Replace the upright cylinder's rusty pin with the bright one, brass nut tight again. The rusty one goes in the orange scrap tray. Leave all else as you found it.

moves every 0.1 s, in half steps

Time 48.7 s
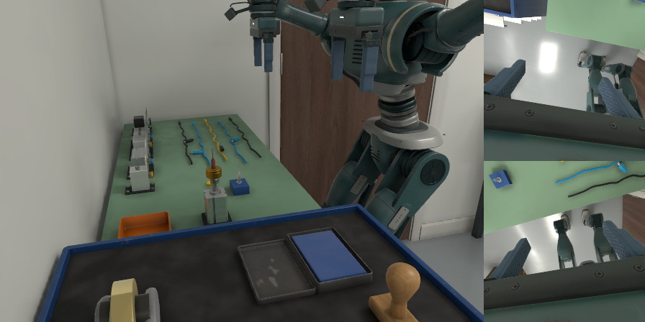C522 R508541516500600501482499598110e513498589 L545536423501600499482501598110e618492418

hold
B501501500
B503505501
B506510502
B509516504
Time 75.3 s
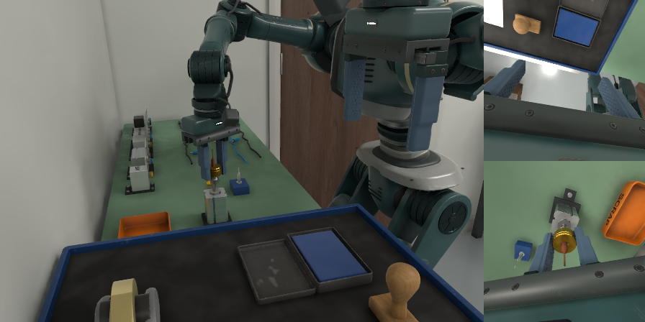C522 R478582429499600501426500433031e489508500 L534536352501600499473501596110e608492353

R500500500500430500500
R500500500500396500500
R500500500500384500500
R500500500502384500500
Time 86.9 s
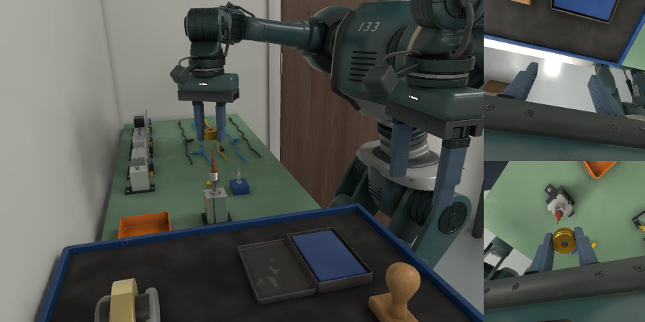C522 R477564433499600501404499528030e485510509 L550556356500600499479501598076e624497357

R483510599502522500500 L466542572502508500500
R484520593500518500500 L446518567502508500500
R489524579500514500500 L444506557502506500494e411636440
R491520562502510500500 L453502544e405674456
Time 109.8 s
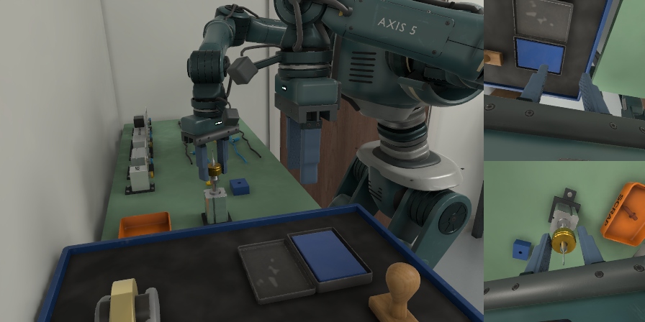C522 R478582429499600501435500424039e488511501 L514555366500600493483507598048e582521344

R502500500500390500500
R498500500500390500500
R500500500502390500500
R500500500502390500500
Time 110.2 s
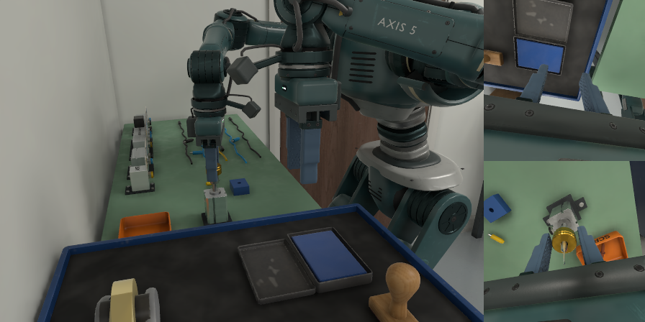C522 R478582429499600501498501400039e488514501 L514555366500600493483507598048e582521344

R502500500500390500500
R500500500500390500500
R500500500500390500500
R500500500502390500500
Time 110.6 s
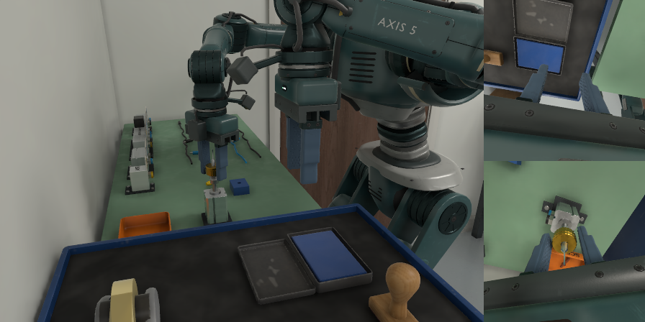C522 R478582429499600501576502435039e487516502 L514555366500600493483507598048e582521344

R500500500502390500500
R500500500500390500500
R500498500500390500500
R500498500502390500500
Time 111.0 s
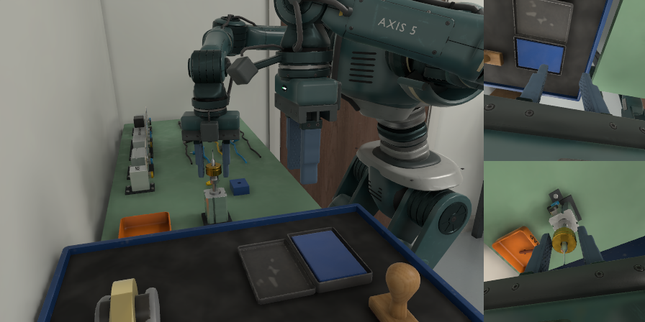C522 R478582429498600501600502509039e487517502 L514555366500600493483507598048e582521344

R500500500502390500500
R500502500502390500500
R500500500500390500500
R500498500500390500500
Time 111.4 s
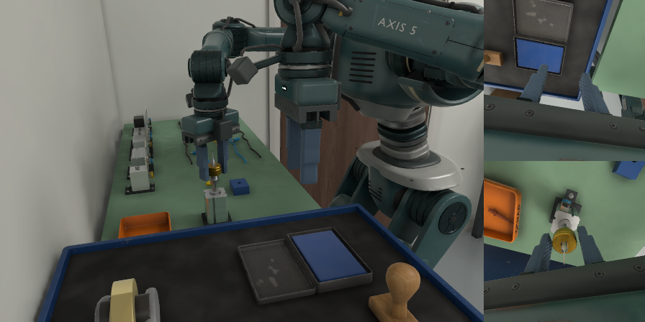C522 R478582429498600501564500577039e487519502 L514555366500600493483507598048e582521344

R500498500502392500500
R500500502502390500500
R500500500502390500500
R500500500502390500500
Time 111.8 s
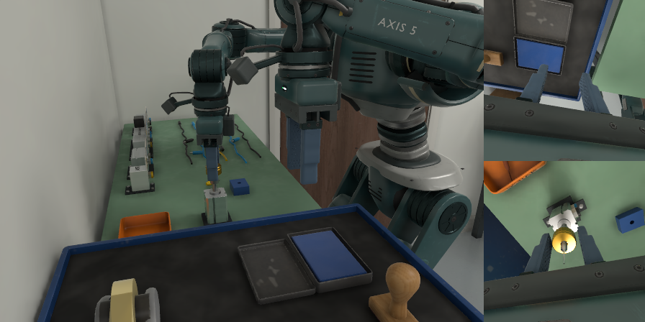C522 R478581429498600501491499600039e486520502 L514555366500600493483507598048e582521344

R500500500502390500500
R500500500500390498500
R500500500500394498500
R500500500500426500500
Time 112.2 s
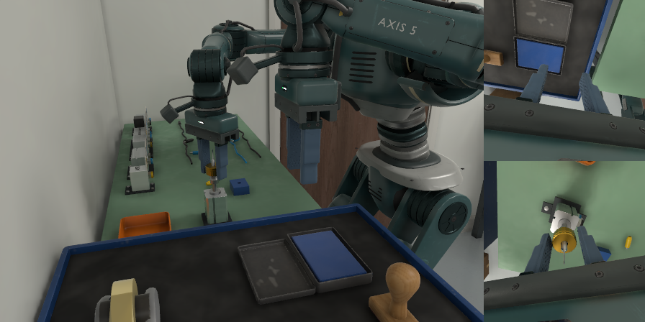C522 R478581429499600501430499572039e486521503 L514555366500600493483507598048e582521344

R500500500500466502500
hold
R500500500500500500460
hold
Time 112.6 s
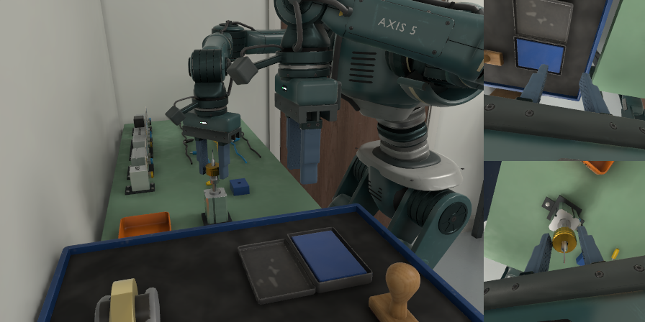C522 R478581429498600501415498553037e486521503 L514555366500600493483507598048e582521344

hold
hold
R500500500500504500500
R500500500500538500500
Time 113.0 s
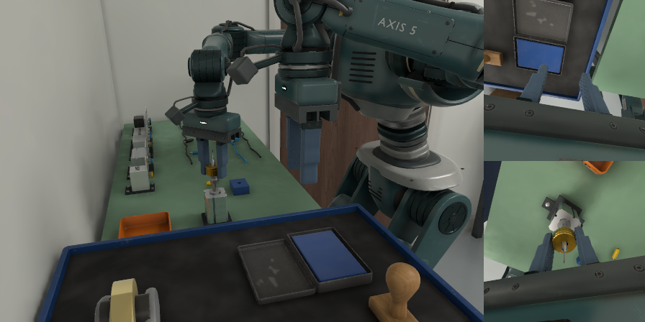C522 R478581429498600501415498553031e486521503 L514555366500600493483507598048e582521344

R500500500500582500500e501492498
R500500500500610500500
R500500500500616500500
R500500500498616500500
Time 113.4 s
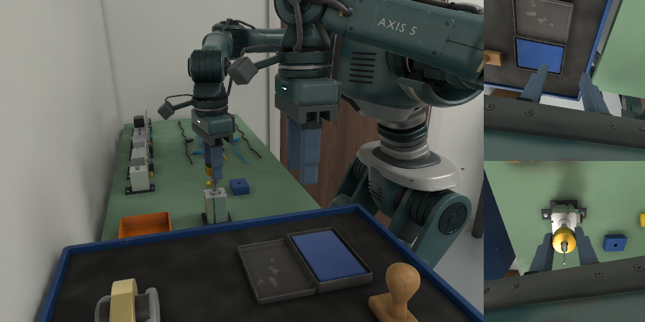C522 R478581429499600501468498595031e487520502 L514555366500600493483507598048e581521344

R500500500498618500500
R500500500498618500500
R500500500498618500500
R500500500498616500500
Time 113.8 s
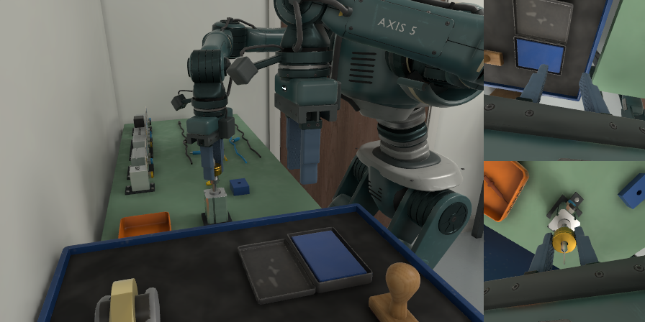C522 R478581429499600502549499587031e487519502 L514555366500600493483507598048e581521344

R500500500499616502500
R500500500499618502500e501486498
R500500500499618502500
R500500500499616502500
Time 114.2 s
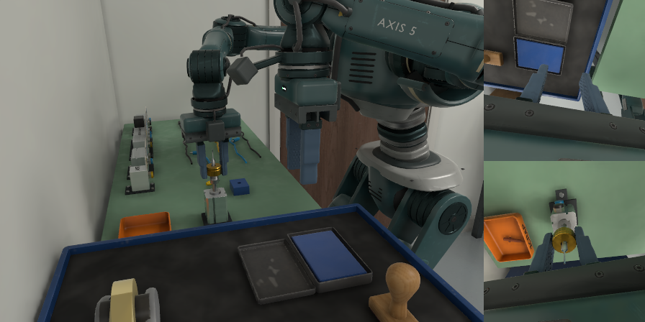C522 R478582429499600502598500521031e487517502 L514555366500600493483507598048e581521344

R500500500499616502500
R500500500499618502500
R500500500499618502500
R500500500499618502500
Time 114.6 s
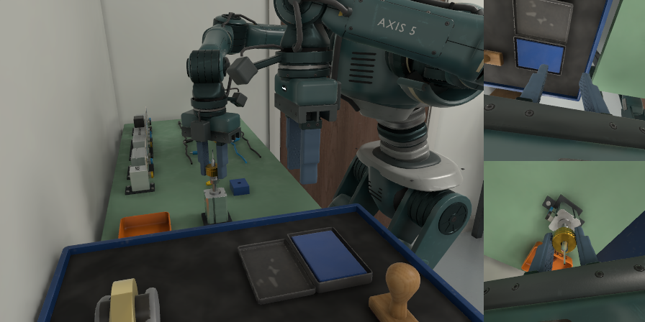C522 R478582429500600501587501451031e487516502 L514555366500600493483507598048e581521344

R500500500500616502500
R500500500500616502500
R500500500500618502500
R500500500500618502500
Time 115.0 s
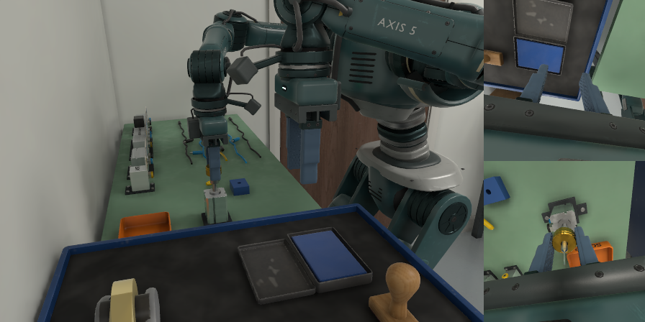C522 R478582429499600501511501401031e487514502 L514555366500600493483507598048e581521344

R500500500500616500500
R500500500500616500500
R500500500500618502500
R500500500499618502500
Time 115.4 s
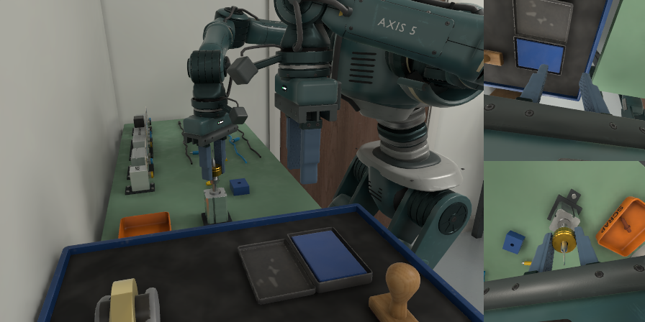C522 R478582429499600501442500418031e488512501 L514555366500600493483507598048e581521344

R500500500498614500500
R500500500498580500500
hold
hold
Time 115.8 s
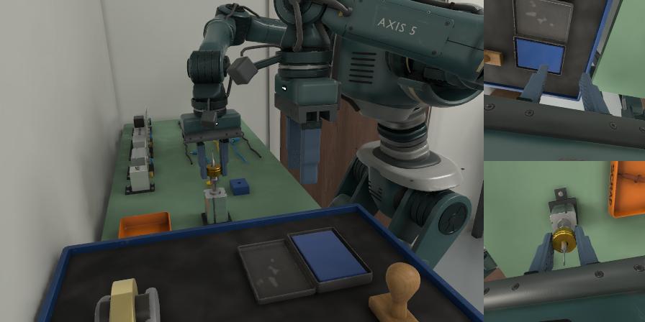C522 R478582429499600501404500472031e488511501 L514555366500600493483507598048e581521344

hold
R500500500500502502510
R500500500500502502508
hold
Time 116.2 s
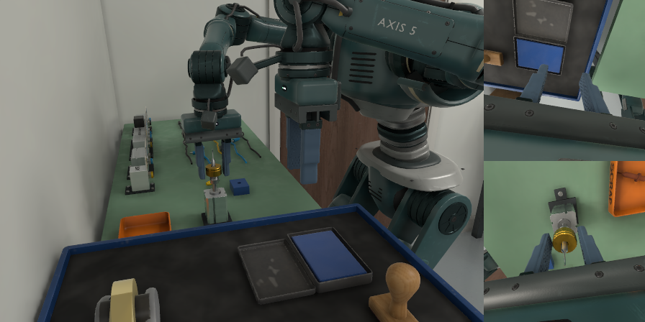C522 R478582429499600502404499473039e489510500 L514555366500600493483507598048e581521344

R500500500498498500500
R500500500498482500500
R500500500500440500500
R500500500502402500500
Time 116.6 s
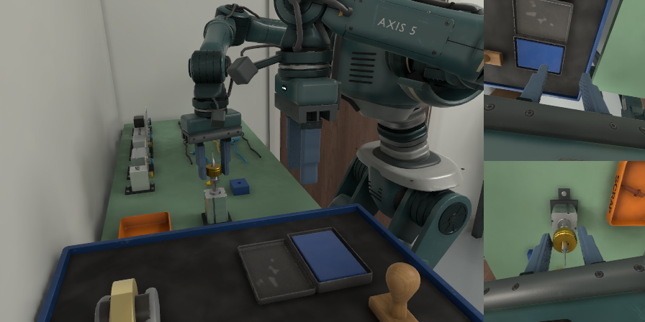C522 R478582429498600501410499456039e488511501 L514555366500600493483507598048e581521344

R500500500502386500500
R500500500502384500500
R500500500500382500500
R500500500500382500500
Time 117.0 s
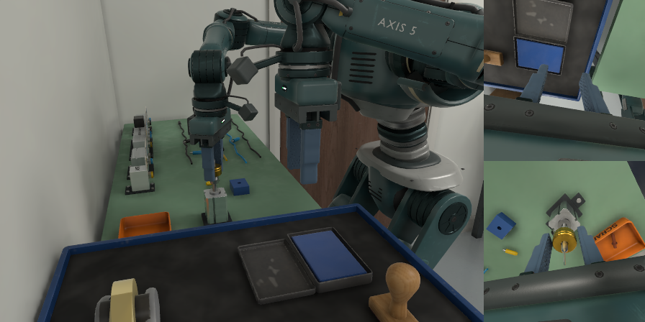C522 R478582429498600501482501402039e488514501 L514555366500600493483507598048e581521344

R500500500502382500500
R500500498502384500500e500504500
R500500498502384500500
R500500500500384500500
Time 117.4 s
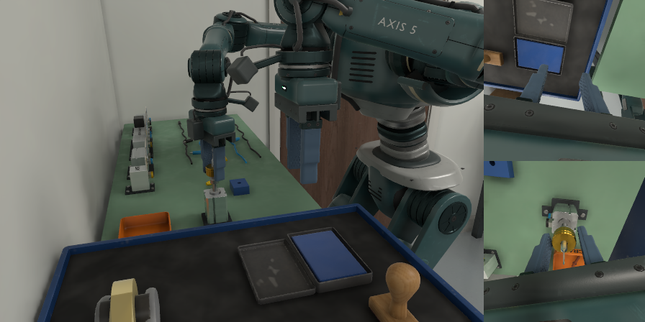C522 R478582429498600501552502415039e487515501 L514555366500600493483507598048e582521344

R500500500500382500500
R500500500502382500500
R500500500502384500500
R500500500502384500500
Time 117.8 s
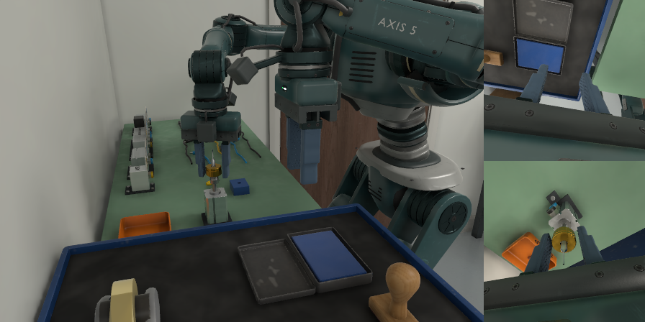C522 R478582429498600501600502492039e487517502 L514555366500600493483507598048e582521344

R500500502500382500500
R500500500500382500500
R500500500502384500500
R500500500502384500500
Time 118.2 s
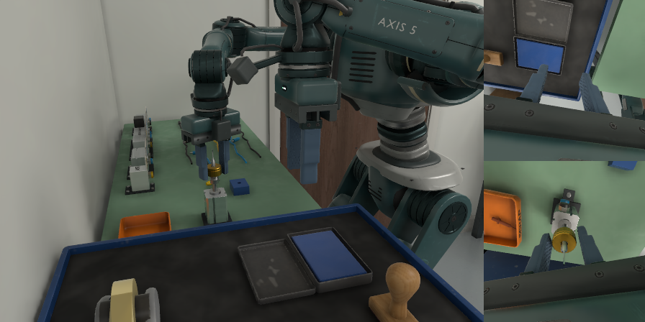C522 R478582429498600501573500569039e487518502 L514555366500600493483507598048e582521344

R500500500502384500500
R498500500502382500500
R500500500502382500500
R500502500501384498500
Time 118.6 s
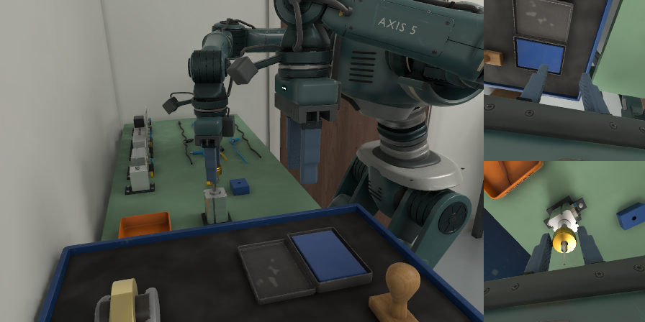C522 R478582429498600501497499600039e487520502 L514555366500600493483507598048e582521344

R500500500501384498500
R500500500500400500500
R500500500500442500500
hold
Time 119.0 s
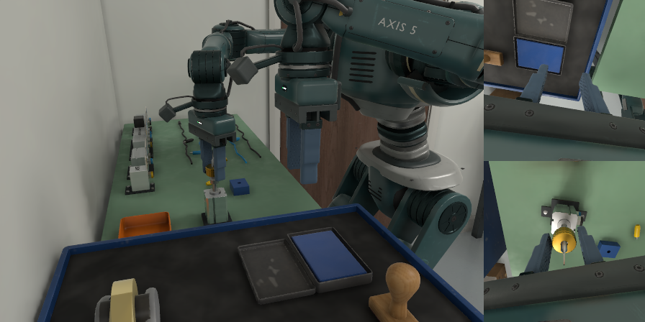C522 R478582429499600501444498583039e486521502 L514555366500600493483507598048e582521344

hold
R500500500500500500461
hold
hold
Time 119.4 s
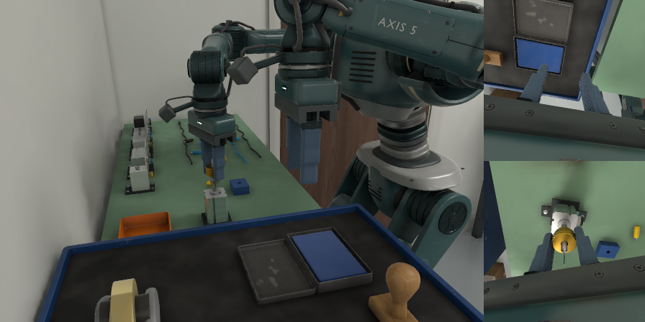C522 R478582429499600501444498583031e486521502 L514555366500600493483507598048e582521344

hold
R500500500500518500500
R500500500500562500500
R500500500499598502500
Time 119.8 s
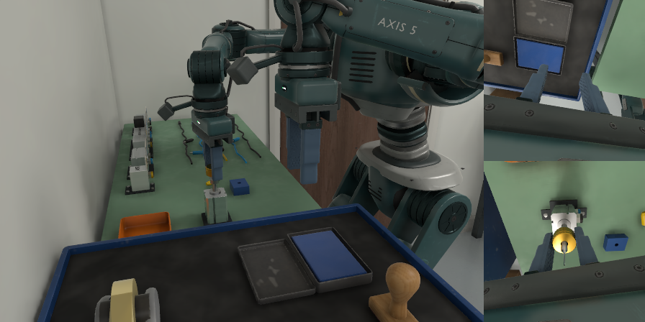C522 R478582429499600501469498595031e486521502 L514555366500600493483507598048e582521344

R500500500499614502500e500490502
R500500500498616500500
R500500500500618500500
R500500500498618500500
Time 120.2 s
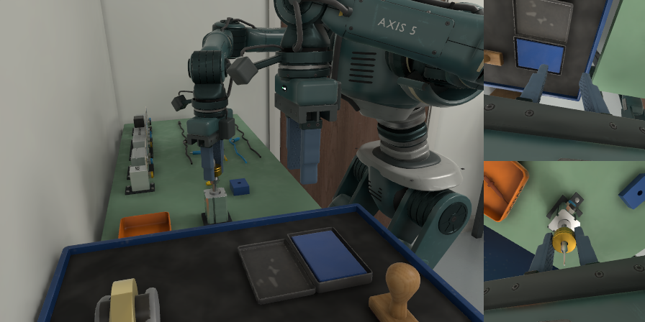C522 R478582429499600502540499592030e487519502 L514555366500600493483507598048e582521344

R500500500498618500500
R500500500498616500500
R500500500498616500500
R500500500498618500500
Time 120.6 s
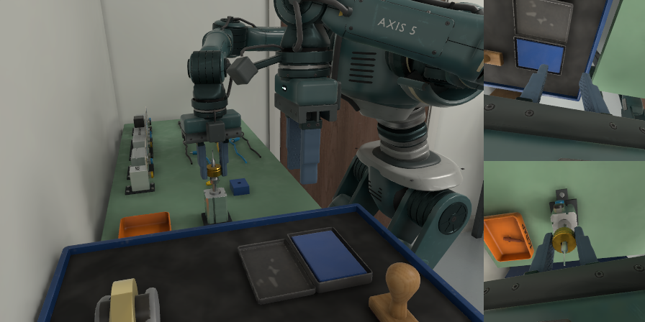C522 R478582429499600501595501532030e487518502 L514555366500600493483507598048e582521344

R500500500498618500500
R500500500499618502500e501486498
R500500500500616502500
R500500500500616502500
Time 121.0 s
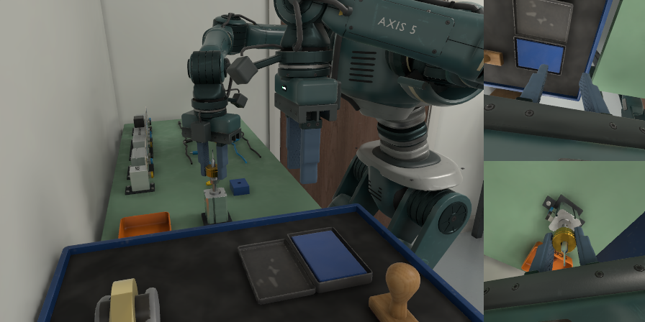C522 R478582429499600501582502442030e487516502 L514555366500600493483507598048e582521344

R500500500499616502500
R500500500498618500500
R500500500500618500500
R500500500500618500500
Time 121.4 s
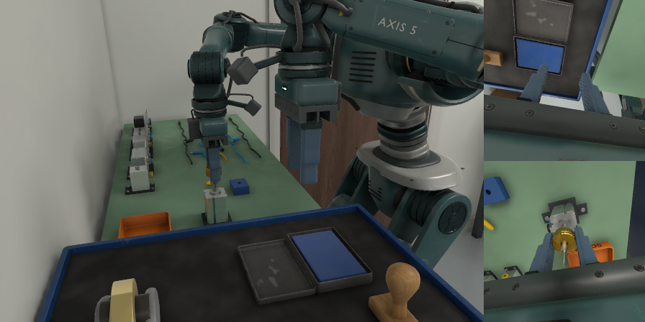C522 R478582429499600501512501401030e487515502 L514555366500600493483507598048e582521344

R500500500498616500500
R500500500500616500500
R500500500498618500500
R500500500499618502500e505480497
